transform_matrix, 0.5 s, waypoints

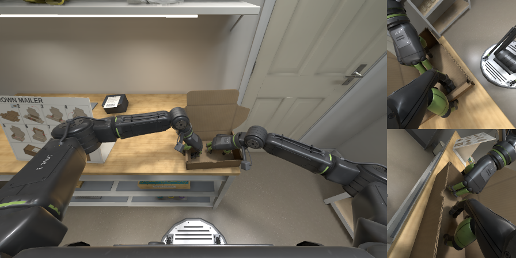R 436 -119 878, 22 -3 -97, 26 97 3, 49, tips 13 16 123, 23 82 125, 6 80 125, -10 40 65, -21 40 58. L 417 24 889, 1 36 -93, 1 93 36, 23, tips 15 -29 122, 23 -67 124, 6 -67 123, -10 -41 59, -22 -40 53. Base. Head 0 48. Camera 97 0 1423, 67 0 -74, 0 -100 0
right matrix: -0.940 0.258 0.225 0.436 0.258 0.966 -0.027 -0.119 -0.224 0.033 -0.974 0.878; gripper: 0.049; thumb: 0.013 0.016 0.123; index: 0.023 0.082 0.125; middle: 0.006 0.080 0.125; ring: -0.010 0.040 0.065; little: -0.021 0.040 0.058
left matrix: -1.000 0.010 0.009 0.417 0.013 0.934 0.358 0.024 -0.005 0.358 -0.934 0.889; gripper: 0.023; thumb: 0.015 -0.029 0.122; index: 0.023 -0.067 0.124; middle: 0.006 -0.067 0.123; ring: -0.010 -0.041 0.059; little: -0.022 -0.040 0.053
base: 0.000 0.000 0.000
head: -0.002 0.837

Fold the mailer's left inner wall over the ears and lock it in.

right matrix: -0.943 0.262 0.206 0.434 0.255 0.965 -0.061 -0.126 -0.215 -0.005 -0.977 0.857; gripper: 0.051; thumb: 0.015 0.015 0.124; index: 0.024 0.082 0.126; ring: -0.010 0.040 0.064
left matrix: -1.000 0.014 0.006 0.417 0.015 0.932 0.362 0.024 0.000 0.362 -0.932 0.886; gripper: 0.000; thumb: 0.018 -0.058 0.112; index: 0.022 -0.051 0.120; middle: 0.006 -0.053 0.119; ring: -0.010 -0.042 0.058; little: -0.021 -0.041 0.052
